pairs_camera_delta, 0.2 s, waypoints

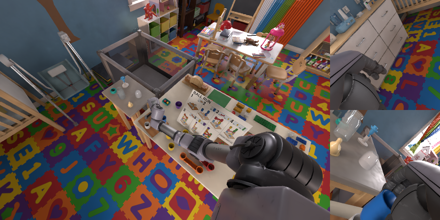R -98 -29 971, -1 22 97, -38 -90 20, 36, tips 15 20 124, 23 71 126, 5 70 125, -12 43 56, -28 40 51. L -321 654 488, -7 49 87, 98 -12 14, 96, tips 15 12 123, 26 -105 124, 5 -106 125, -16 -106 122, -40 -102 103. Base. Head -56 58. Camera 924, 0 -54 -84

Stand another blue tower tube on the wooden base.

R: position x=+1 y=+1 z=+2 rotation rx=+0.0 ry=-0.1 rz=+0.1 grip=-15 thumb thumb_x=+1 thumb_y=+14 thumb_z=-3 index index_x=-1 index_y=-7 index_z=-2 middle middle_x=+0 middle_y=-6 middle_z=-1 ring ring_x=+0 ring_y=-1 ring_z=+0 little little_x=+0 little_y=-1 little_z=+1 | L: position x=+0 y=-1 z=+0 | base forward=+0 left=+0 turn_left=+0.0 | head pan=+0.6 tilt=+0.1
